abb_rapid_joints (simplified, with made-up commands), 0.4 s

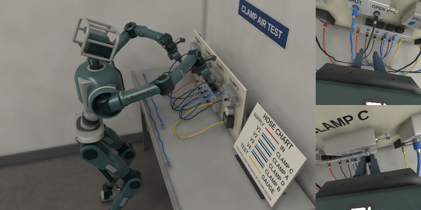R joints 107 13 -98 59 -95 75 -132, 666 -75 265, 50 0 -87, 0 -100 0, 14. L joints 119 32 -103 95 -92 77 -118, 558 129 286, 50 0 -87, -1 -100 -1, 28. Torso joints 366. Base. Camera 36 -1576 1228, 16 80 -58, 97 -23 -4
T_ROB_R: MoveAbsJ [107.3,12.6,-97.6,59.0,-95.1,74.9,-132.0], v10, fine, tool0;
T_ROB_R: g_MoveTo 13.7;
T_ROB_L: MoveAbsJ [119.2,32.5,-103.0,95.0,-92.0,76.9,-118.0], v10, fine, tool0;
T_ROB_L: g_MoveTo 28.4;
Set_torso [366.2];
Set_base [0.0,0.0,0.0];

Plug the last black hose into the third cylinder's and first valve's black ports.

T_ROB_R: MoveAbsJ [106.5,10.6,-97.4,54.2,-95.1,74.1,-134.8], v50, fine, tool0;
T_ROB_R: g_MoveTo 0.3;
T_ROB_L: MoveAbsJ [119.0,32.4,-103.0,94.6,-91.9,76.8,-118.3], v10, fine, tool0;
Set_base [0.1,0.0,0.0];
